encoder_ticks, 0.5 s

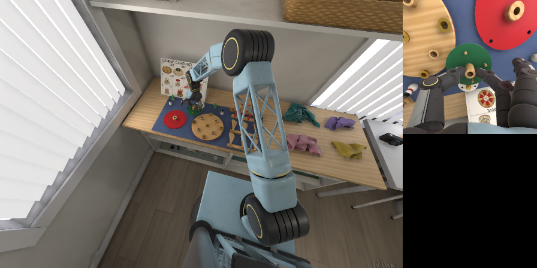R joints -27 52 13 86 -12 40 -30, 686 467 102, 3 7 -100, 26 96 7, 18, tips 0 -22 175, 30 100 174, 0 19 177, -30 100 174. Torso joints 524. Base. Camera 5 221 899, 49 13 -86, 26 -96 0
1737,2638,2198,3022,1908,2508,1702,18,0,-22,175,30,100,174,0,19,177,-30,100,174,524,0,0,2048

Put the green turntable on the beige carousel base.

1803,2513,2202,3278,1904,2386,1680,3,0,-8,170,30,94,176,0,-2,169,-30,94,176,524,0,0,2048
